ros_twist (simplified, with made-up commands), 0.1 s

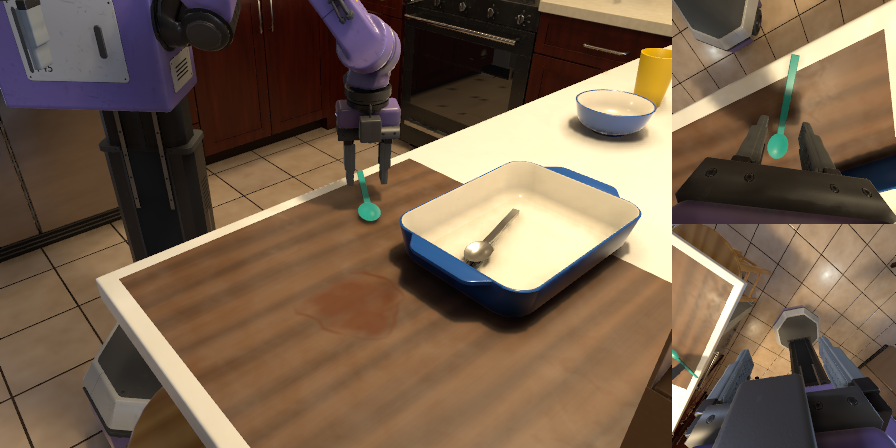R 416 80 1190, 0 0 -100, 0 -100 0, 94. L 278 545 964, 0 0 -100, -16 99 0, 44. Camera 1086 581 1398, -83 -9 -55, -10 99 -1

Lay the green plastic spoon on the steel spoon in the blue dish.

right_twist: {linear: {x: 0.000, y: 0.000, z: 0.000}, angular: {x: 0.00, y: 0.00, z: 0.00}}
right_gripper: {position: 0.094}
left_twist: {linear: {x: 0.000, y: 0.000, z: 0.000}, angular: {x: 0.00, y: 0.00, z: 0.00}}
left_gripper: {position: 0.044}
